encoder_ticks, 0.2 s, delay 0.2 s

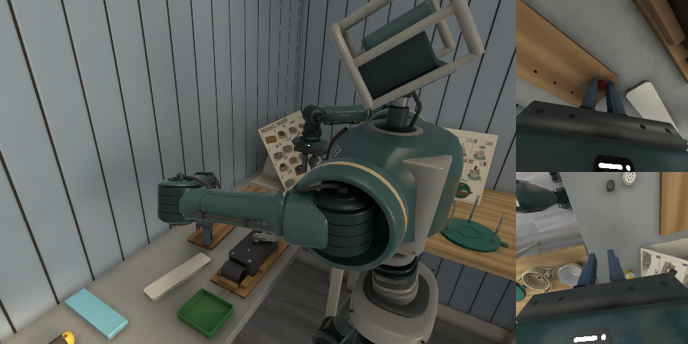R joints 91 81 -88 130 -88 92 -40, 327 -315 1028, -1 0 -100, 100 0 -1, 21. L joints 84 14 -108 73 -90 70 -89, 509 50 875, 0 1 -100, -50 86 1, 17. Torso joints 450. Base. Camera -48 632 1494, 48 -76 -43, -84 -54 1
3081,2968,1041,3533,1047,3091,1588,21,3006,2203,815,2881,1025,2842,1032,17,450,0,0,2048

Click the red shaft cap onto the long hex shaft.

3081,2968,1041,3533,1047,3091,1589,21,3099,2245,857,2997,1069,2921,1086,0,450,0,0,2048
